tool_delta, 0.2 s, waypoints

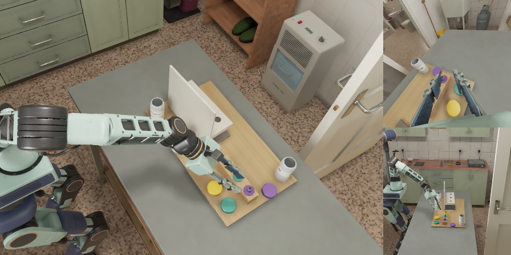R 218 980 467, 74 64 -19, -29 5 -95, 37. Base. Camera 1142, 7 83 56, 100 -8 0

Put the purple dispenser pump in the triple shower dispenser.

R494475520493495499501 B500500500
